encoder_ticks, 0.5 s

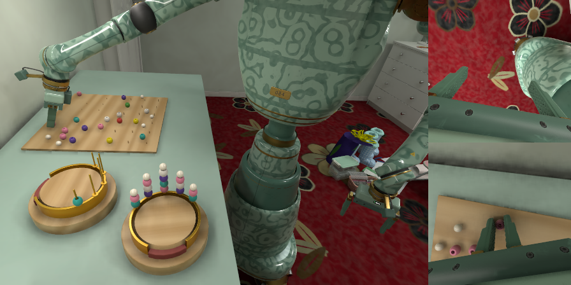R joints 37 55 -39 50 76 -62 37, 485 -619 844, 28 -18 -94, -52 -85 1, 17. L joints -36 35 -15 96 35 -57 37, 88 354 655, -1 1 -100, 0 -100 -1, 110. Torso joints 412. Base. Camera 803 160 1282, -72 -39 -57, -53 85 8
2473,2668,1603,2615,2917,1342,2467,17,1643,2448,1875,3138,2451,1398,2465,110,412,0,0,2048

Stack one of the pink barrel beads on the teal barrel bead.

2469,2693,1604,2676,2923,1306,2509,0,1644,2448,1875,3138,2451,1398,2465,110,412,0,0,2048
